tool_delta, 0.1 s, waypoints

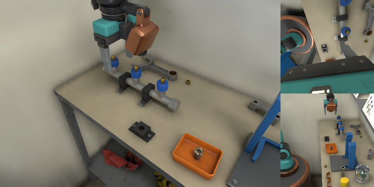R -61 285 467, 0 100 0, 60 0 80, 80. Camera 478, 0 66 75, 100 1 0

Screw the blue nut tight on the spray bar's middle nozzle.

done
